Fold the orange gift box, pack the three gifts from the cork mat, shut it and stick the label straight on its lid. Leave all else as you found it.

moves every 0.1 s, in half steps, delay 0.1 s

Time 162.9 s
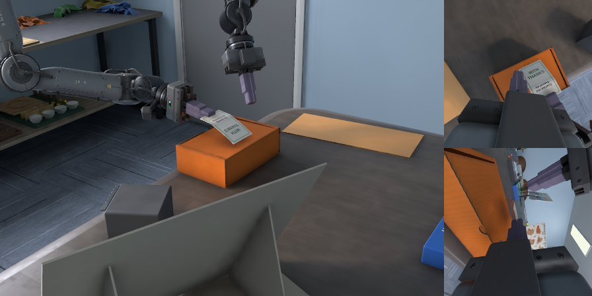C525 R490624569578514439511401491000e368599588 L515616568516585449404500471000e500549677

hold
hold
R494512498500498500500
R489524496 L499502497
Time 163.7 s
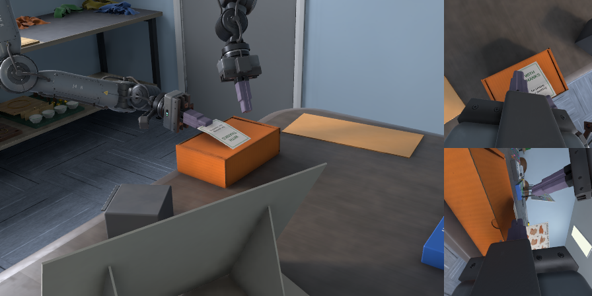C525 R488631569579514440511401491000e366600588 L511621562516585449404500471000e498550673

R500516500 L472546457
L483536474
L495532488
R502500501500500500512 L499530497
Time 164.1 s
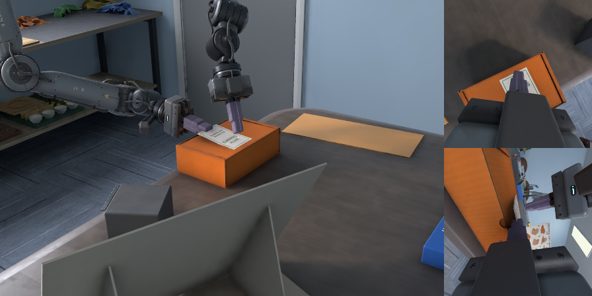C525 R488634569579514440511401491000e367600589 L506630554516585449404500471000e491554663

L498528499
L498526499
L500516500
R497498501
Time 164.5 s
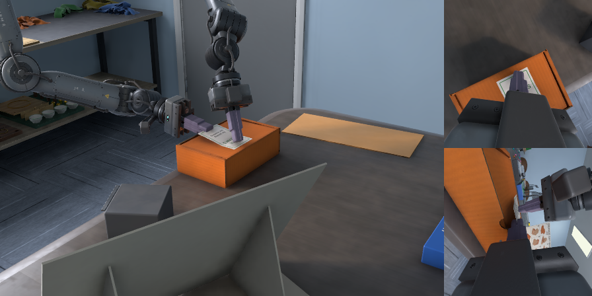C525 R488634569579514440511401492007e367600589 L506635554516585449404500471000e488556662

R484504512
R467504523
R458502526501500503500
R462494515503500503500 L497508503
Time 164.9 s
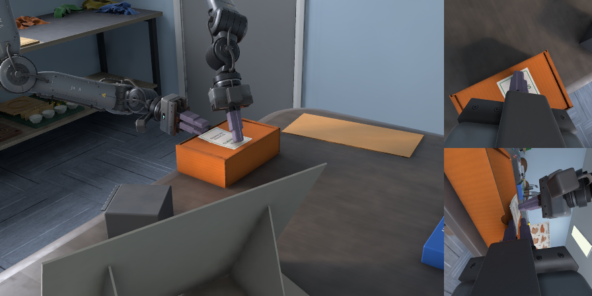C525 R484634572579514440511401491012e364601590 L506635553516585449404500471000e488556661

R454484500506500508500 L497492503
R442472485508502513500 L494476506
R436464477512502514500 L489470507
R438462476514500515500 L483478513
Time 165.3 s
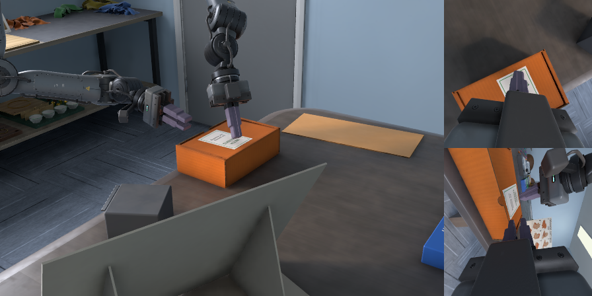C525 R473629571577524440519403486012e354601585 L505632554516585449404500471000e490556663

R449470481510500514500 L474490521e515500526
R464480486506500508500 L469500526e513504525
R485490495503502503500 L479514518e503510516
R496498499 L489526509e496512507
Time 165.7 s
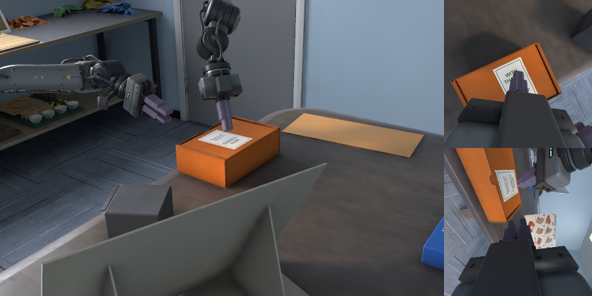C525 R463623567574534442527406479012e343598578 L499630559516585449404500471000e493556668

R500500500500500500500 L497530503
L497526501
L496498501
L495472503
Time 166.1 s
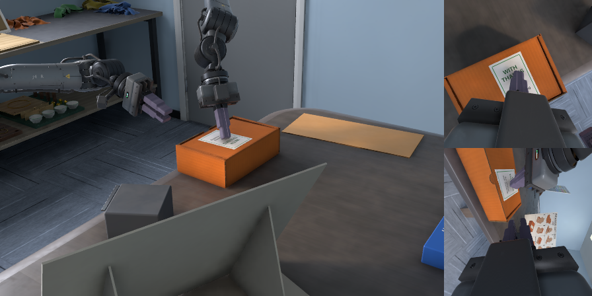C525 R463623567574534442527406479012e343598578 L498635560516585449404500471000e491558669

L491468508
L484480516
R500500500 L472492522
L467502525
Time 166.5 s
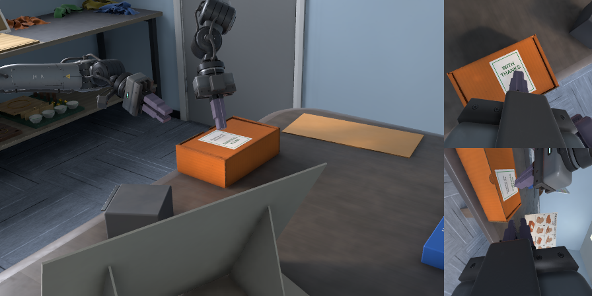C525 R463623567574534442527406479012e343598578 L495630562516585449404500471000e493557671

L478514516
L491526508
L497532503e497506501
L497530501
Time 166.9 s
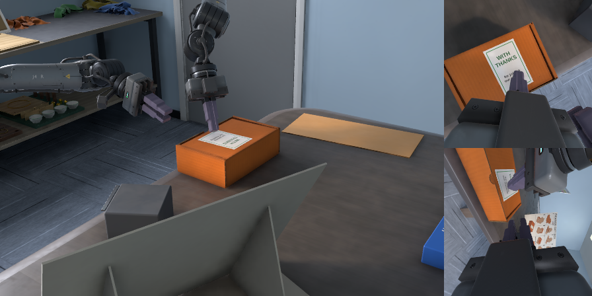C525 R463623567574534442527406479012e343598578 L491634565516585449404500471000e493560674

L500516500
hold
hold
hold
hold
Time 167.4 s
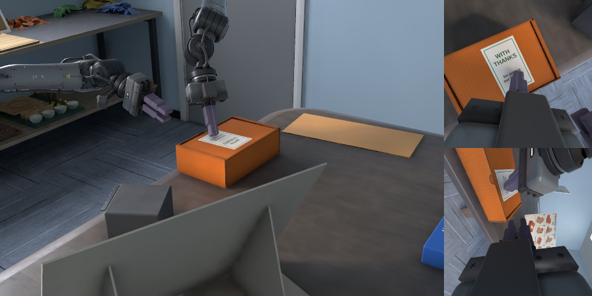C525 R463623567574534442527406479012e343598578 L491636565516585449404500471000e493560674

R500500500500500500528 L499484502
L499458504500500500540
L507444511
L515450526
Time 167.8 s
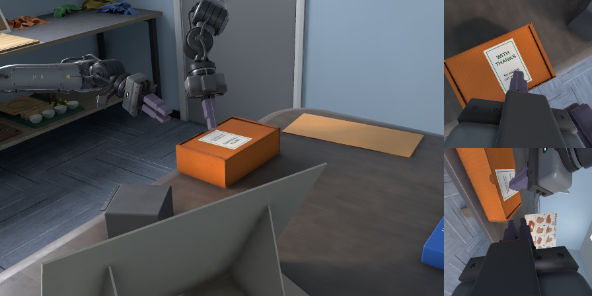C525 R463623567574534442527406479012e343598578 L491630566516585449404500471000e494559675

L524456550
L534462570e533476567
L540464583
L544464586
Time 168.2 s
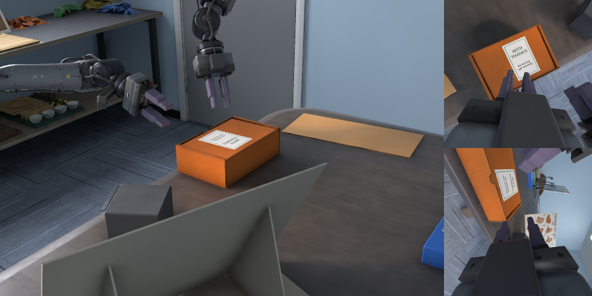C525 R463623567574534442527406479040e343598578 L497620579516584449404500471029e500555685

L540466583
L537468575
L528474557
L519484538
